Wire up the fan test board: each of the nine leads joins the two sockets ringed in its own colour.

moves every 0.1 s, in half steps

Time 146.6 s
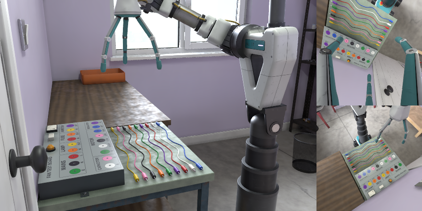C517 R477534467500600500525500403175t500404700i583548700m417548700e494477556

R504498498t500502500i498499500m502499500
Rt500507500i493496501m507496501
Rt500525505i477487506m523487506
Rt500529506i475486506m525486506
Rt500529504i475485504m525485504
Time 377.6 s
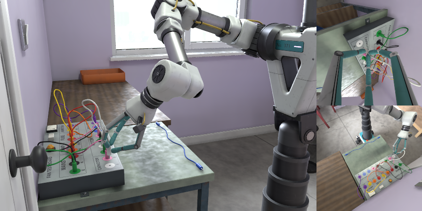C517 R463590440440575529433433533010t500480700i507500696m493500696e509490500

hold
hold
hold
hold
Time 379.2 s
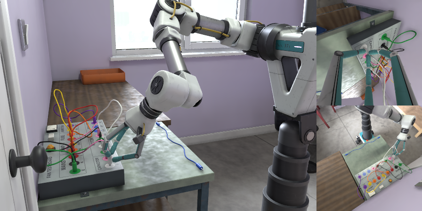C517 R463597440442576530431435532010t500480700i507501696m493501696e508497499

R506520499
R508522499
R510524498i485494494
R510526498m515495494
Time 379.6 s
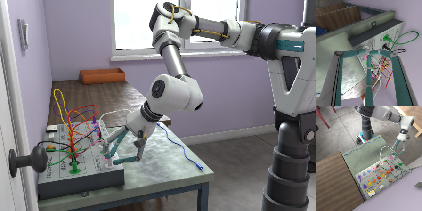C517 R463599440441575530432434532012t500480700i507504697m493504696e507500499

R512528497i485492493m515493494
R512532497i485489493m515490494
R512534497i485487493
R510532498
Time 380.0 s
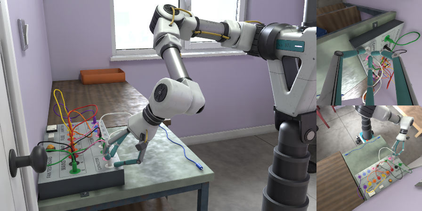C517 R464601439440575530433433532017t500480700i507509697m492509697e507502498

hold
hold
hold
R504510500t500502499i505496502m495496502
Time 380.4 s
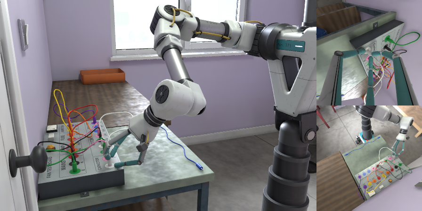C517 R464601439440574530433433532019t500480700i507511697m492511697e507502497

R502498499t500507498i499492500m501493500
R500492500t500509498i497490499m504491499
R498488501t500505498i495494498m504491498
R505476498500500500500t500497502i507505502m494503502
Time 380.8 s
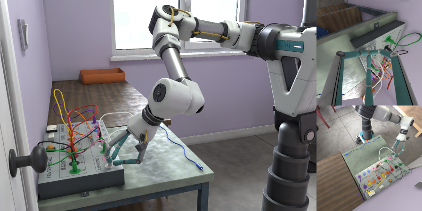C517 R465601439442576530431435532008t500488697i508502697m491503697e507502498

R513466494502498499500t500495502i509508503m493506502
R513434494506494493500m492506503e507458510
R509398496510486487500i502501500m498501500e511432521
R504368500513480479500i499499500m501499500e513418536
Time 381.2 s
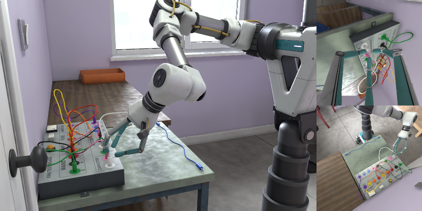C517 R466590438443577530428437527023t500484699i516509700m484509700e507496500

R504354505517474475500e516418537
R504352514520470471500i499499500e517422543
R507352521521468469500e517428545
R512358538523468468500e517434554
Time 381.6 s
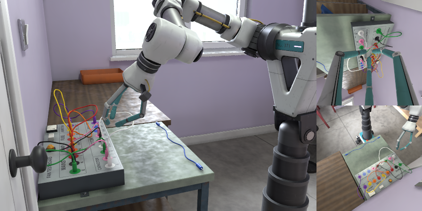C517 R466567441451582529416447508021t500484699i515508700m485508700e510483506

R517366554523468468500e518438560
R522382575523468468500e516444576
R528396595521468469500
R533416610521468469500
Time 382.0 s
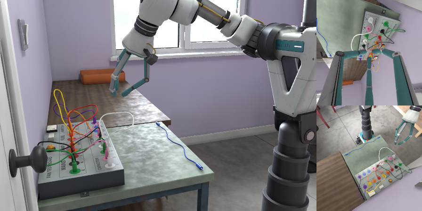C517 R470551451459586531409460489021t500484699i515508700m485508700e513473518

R536432622521470469500
R537448628523470468500e516478606
R540460631523470468500e530466603
R541470633523468468500e533470601
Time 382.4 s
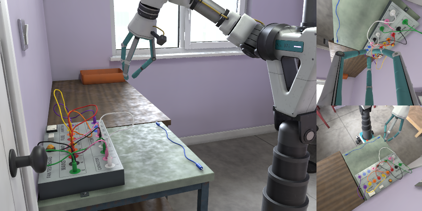C517 R476541474469588535407481467021t500484699i515508700m485508700e516468536

R541478633523468468500e540468600
R542486635523468468500e541476598
R540492635523470468500e537490599
R542498635523470468500e533504601
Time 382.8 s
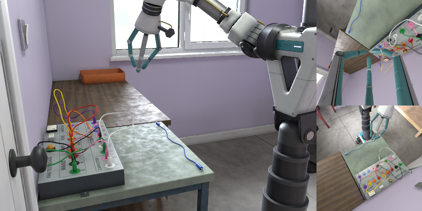C517 R483539496478588541413502450021t500484699i515508700m485508700e523463552

R542502635523470468500e538502597
R542510635521468469500e540508596
R542514635521468469500e537520595
R541522633521468469500
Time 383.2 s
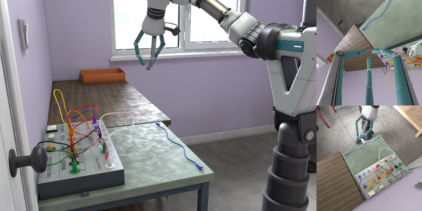C517 R490541518485586548425522437021t500484699i515508700m485508700e529464568

R540532631523470468500
R538542627523470468500
R539554625524468470500
R537568615524468470500
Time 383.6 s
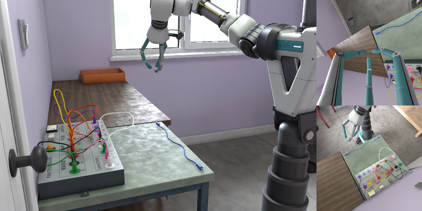C517 R496548540490582556443541429021t500484699i515508700m485508700e533473583

R535584605524468470500e513578571
R530602587523468468500e504576553
R525616572521468469500
R519628553521468469500
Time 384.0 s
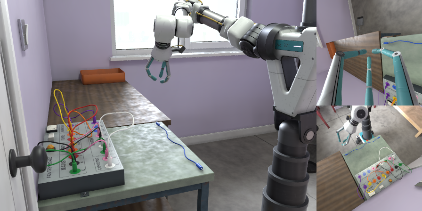C517 R500561553493577563462557427021t500484699i515508700m485508700e534485592

R514636537521468469500
R512642523521468469500
R508644514521468469500
R508646508522468471500
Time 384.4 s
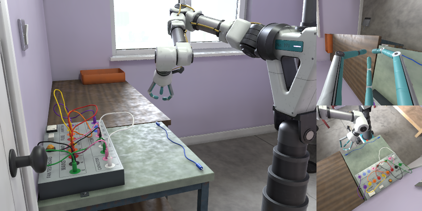C517 R502586559495569572488571431021t500484699i515508700m485508700e526495588

R505642502520470471500
R504626500513476479500e446554441
R504602498e462556464
R504566500502492495500e485550491
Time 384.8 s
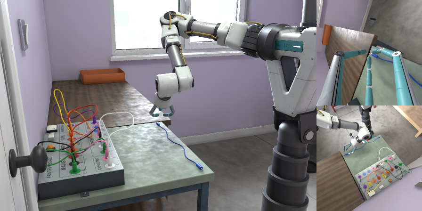C517 R502606560493564577505577436021t500484699i515508700m485508700e516503578

R504536500e498544510
hold
hold
hold
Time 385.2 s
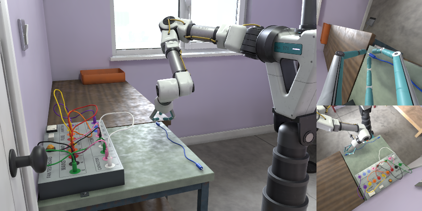C517 R502609560493564577506577437021t500484699i515508700m485508700e515509578

hold
hold
hold
R497516497498488501500
R491534495498478501500e501534506
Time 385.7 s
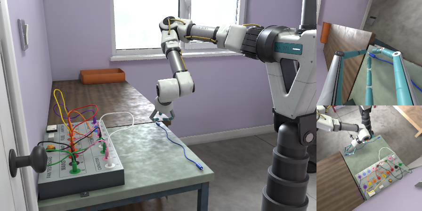C517 R501610560491564576507577436021t500484699i515508700m485508700e515509578

R494548496498478501500e502548514
R497550497500484500500e502556514
R499536498e503546512
hold
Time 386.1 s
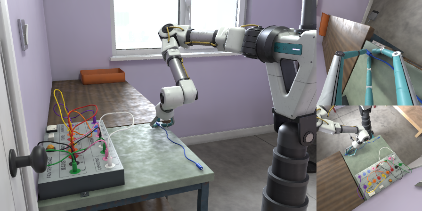C517 R500617559484564575513577437021t500484699i515508700m485508700e515517579

hold
Ri500503500m500503500
hold
R503500501i499505501m500505501
Rt500497500i476490490m523490490
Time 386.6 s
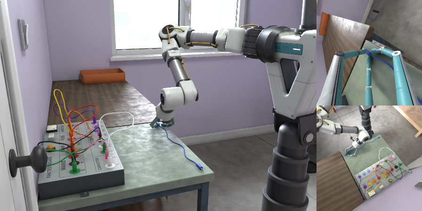C517 R500618559484564575513577437019t500484699i515505699m486505699e515518579

Rm524490490
Rt500497500
Ri485499495m515499495
Ri485501495
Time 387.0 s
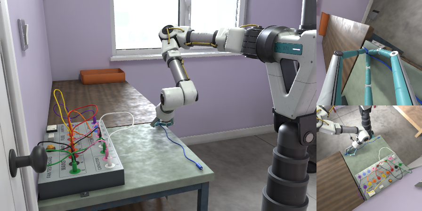C517 R500618560484564575513577437010t500480699i507499695m493499695e515518580

hold
hold
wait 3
R502462499490504502500
R499428498477508503500
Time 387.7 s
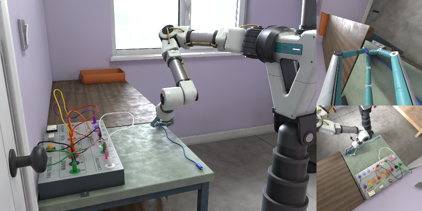C517 R500617559484565574513576436010t500480699i507500696m493500696e516518581

R493402499465512505500e589476609
R486400498459514505500e603488616
R470406491454516505500
R456416484452516506500
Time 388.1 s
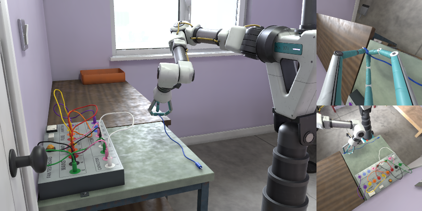C517 R498605559487577563507564423010t500480699i507500696m493500696e530514597

R445426478452516506500
R439436475452516506500
R433444471452516506500
R430450470450516506500
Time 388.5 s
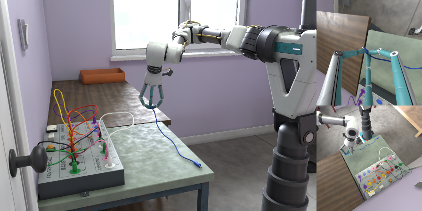C517 R488594553490592538497538408010t500480699i507500696m493500696e540514605

R427456469450516506500
R427460469451516508500
R425464469451516508500
R425466468450516506500
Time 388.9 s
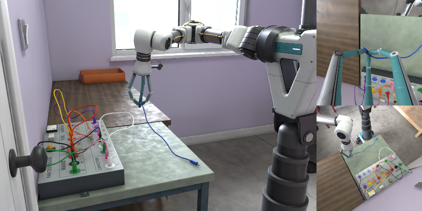C517 R476588547489598513487512402010t500480699i507500696m493500696e543514608

R425468468450516506500
R425470468450516506500
R426474467450516506500e508500503
R427476469450516506500e503498501
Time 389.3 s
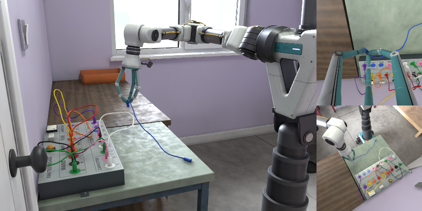C517 R465584541486599491480488403010t500480699i507500696m493500696e544514608

R425476468451516508500e500498500
R425478468451516508500
R425480468451518508500
R426482467450518506500
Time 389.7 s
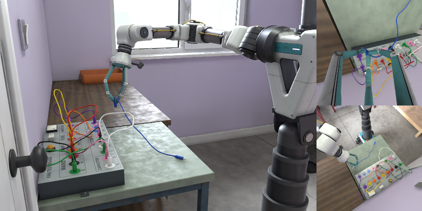C517 R451581533480591464471459413010t500480699i507500696m494500696e544514608

R426484465450516506500
R426490465452516506500
R431504467463512505500
R441520471
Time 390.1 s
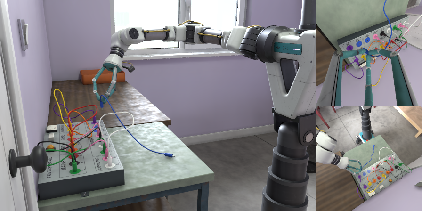C517 R438579527474578444466438429010t500480699i507500696m493500696e541514606

R463536479
R483544486e477500486
R497546493
R501544497
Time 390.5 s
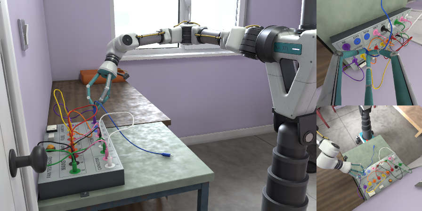C517 R433585524473576441465435432010t500480699i507500696m493500696e537515603

R502532499
R504522498
hold
hold
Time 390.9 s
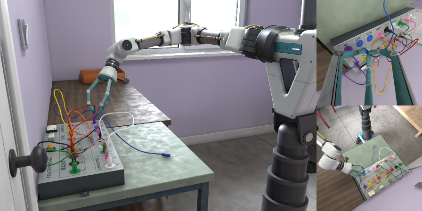C517 R433590524473576441466435432010t500480699i507500696m493500696e536515603

hold
hold
hold
hold
hold
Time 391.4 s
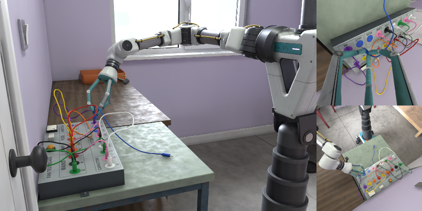C517 R433590524473576441466435432010t500480699i507500696m493500696e536515603

R505510502492500501500
R507522501486500502500
R508528503486500502500
R504524500
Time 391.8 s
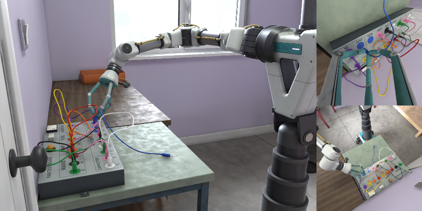C517 R434593524472572436466431437010t500480699i507500696m493500696e537517603

R504516498
R504512498
R504512498
R504512500
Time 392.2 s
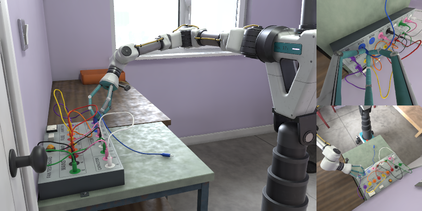C517 R434596524472571436466430437010t500480699i507500696m494501696e537518603

R506514499
R506516499
R507520501
R506522504
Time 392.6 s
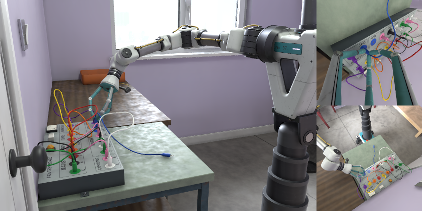C517 R434598524472571435466430437011t500480699i507503696m494503696e537519603

R509522505
R509526505
R510528507
R510532507
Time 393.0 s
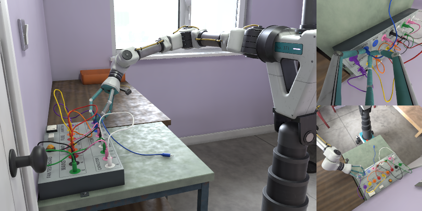C517 R434600525471570435467429438014t500480699i507506696m493507696e537520603

R510530507
R511532506
R511530504i485490494m515489494
Ri485490494m515488494
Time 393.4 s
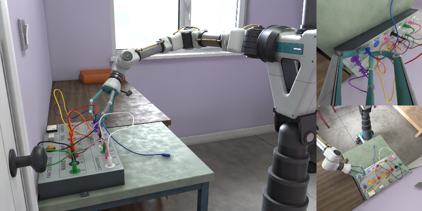C517 R435601526471570435467428438019t500480699i507511696m493512697e537520604

R510526502503500497500
Rm515487494
hold
hold
R504510500t500501500i507496503m494495502e490494493
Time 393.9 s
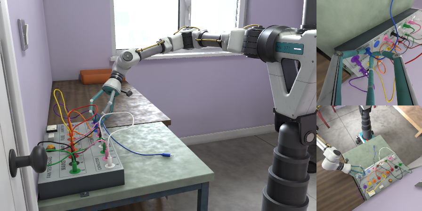C517 R435601526470569434467428439020t500480699i507512696m493513697e538521604

R504496498t500508498i499492500m502491500
R501492497i498491499m503490499
R503488497m503490499
R508484503t500497502i505504502m493498502
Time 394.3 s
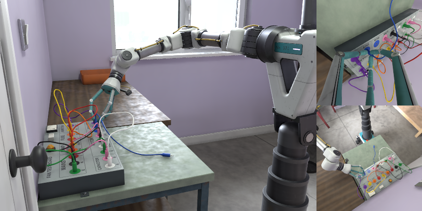C517 R435601526471570435466429438012t500487698i509504697m493511697e537519604

R510472509501502497500i507506503m491498502
R510434507505506491500m491499502
R505394502508512483500i502501501m497500501
R505366496512518473500t500499500m501501500
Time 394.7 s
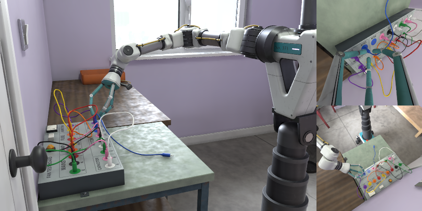C517 R435593527473573437462432438023t500484700i516509700m483508700e539518605

R505354491513522466500e480450478
R506350489516524462500e470436467
R511350486517526460500
R522352480517526460500
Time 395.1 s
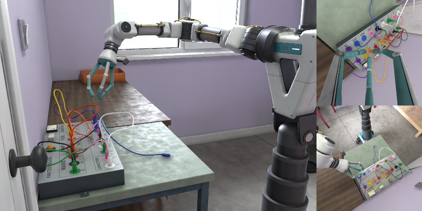C517 R436571527480582446442446439022t500483700i515509700m485509700e536509601

R532356473517528460500
R549368461517526460500
R565382450517526460500e472432451
R581404436516526458500e480434454
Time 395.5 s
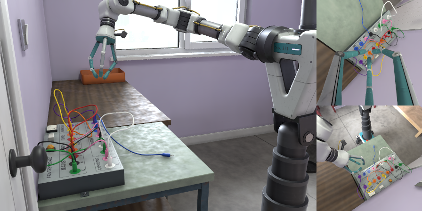C517 R443550522492589456424466445022t500483700i515509700m485509700e531498594

R594422426517526460500e486438458
R604446419517526460500e488448462
R610462417517526460500e488456464
R612480416516526458500e488460464
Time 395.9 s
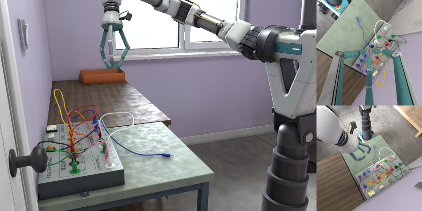C517 R459540511507593464411489455022t500483700i515509700m485509700e529489588

R613494415516528458500
R613510415516528458500
R612522416516526458500
R607540420515526459500e481488467
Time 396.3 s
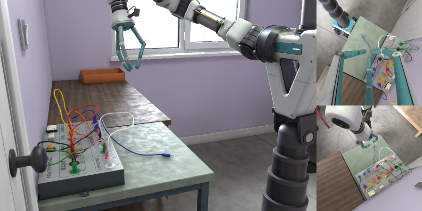C517 R478541498523593471406514469022t500483700i515509700m485509700e527483582

R600558423515526459500
R588580433515526460500
R577598442515526460500
R561616454517528460500
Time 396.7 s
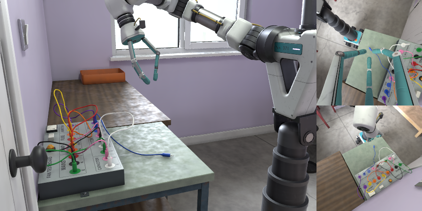C517 R493552487539588474408536485022t500483700i515509700m485509700e523483576

R546628465516528458500
R532634473515528459500e451572467
R521640482515526460500e451584467
R513644490515526460500e452602471
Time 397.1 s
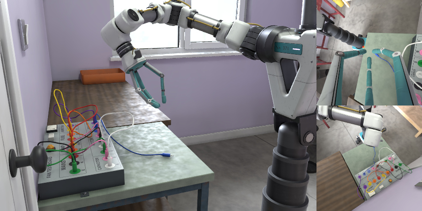C517 R500572482555580475418557502022t500483700i515509700m485509700e515493570

R508646494515526460500
R503646497515528460500e459618466
R502644499514526463500e464620463
R502628499512520473500
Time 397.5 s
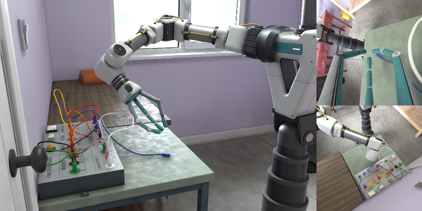C517 R501595481568568472434573519022t500483700i515509700m485509700e508510565

R502602499
R504564498
R504534498502502499500
R504514498
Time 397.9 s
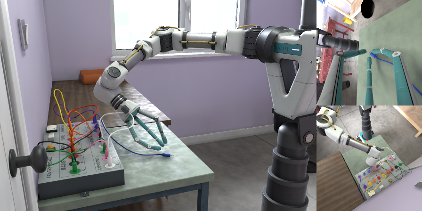C517 R502608481571564471441577524022t500483700i515509700m485509700e506519562

hold
hold
hold
R501516508501498502500e498508490
